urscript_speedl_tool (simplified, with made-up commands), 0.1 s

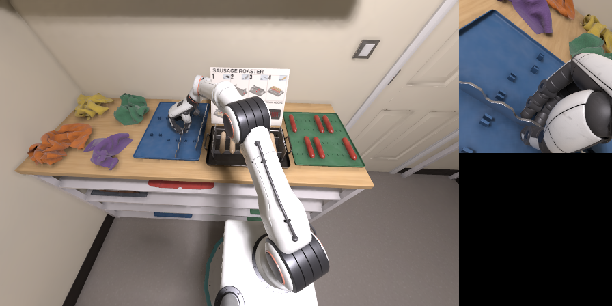R -261 649 649, -3 100 -1, -100 -3 5, 6, tips 22 52 177, 34 80 179, 9 79 178, -14 57 94, -30 55 85. Base. Head 3 53. Camera 1535, 0 80 60, 100 0 0

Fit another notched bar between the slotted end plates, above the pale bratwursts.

speedl(in_tool([0.000, 0.000, 0.000, 0.00, 0.00, 0.00]), a=5)
rq_move(255)
set_thumb([0.001, 0.009, -0.001])
set_index([0.004, -0.015, 0.000])
set_middle([0.000, -0.011, 0.001])
set_ring([0.000, 0.000, 0.000])
set_little([0.000, 0.000, 0.000])
set_base([0.000, 0.000, 0.00])
set_head([0.00, 0.00])
